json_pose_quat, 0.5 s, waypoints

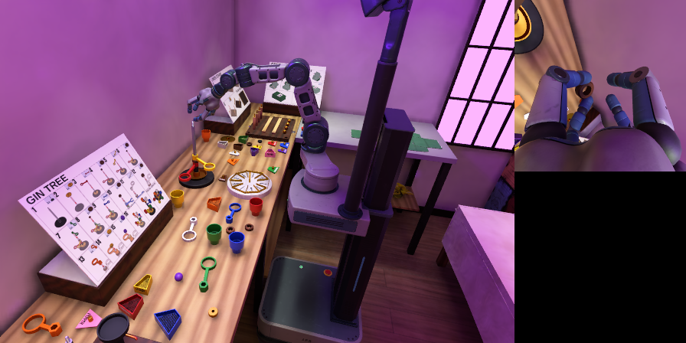R 682 -178 288, 70 -12 -70, 37 -78 50, 43, tips 0 -33 157, 29 0 156, 0 28 156, -33 0 157. Base. Camera 90 1104 802, 18 -84 -51, -97 -24 4
{"arm": {"position": [0.682, -0.178, 0.288], "rotation": [0.177, 0.880, 0.280, 0.341], "gripper": 0.043, "thumb": [0.000, -0.033, 0.157], "index": [0.029, 0.000, 0.156], "middle": [0.000, 0.028, 0.156], "ring": [-0.033, 0.000, 0.157]}, "base": [0.000, 0.000, 0.000]}

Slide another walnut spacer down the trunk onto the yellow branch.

{"arm": {"position": [0.662, -0.072, 0.355], "rotation": [0.176, 0.881, 0.279, 0.339], "gripper": 0.044, "thumb": [0.000, -0.032, 0.157], "index": [0.032, 0.000, 0.157], "middle": [0.000, 0.031, 0.157], "ring": [-0.031, -0.001, 0.156]}}
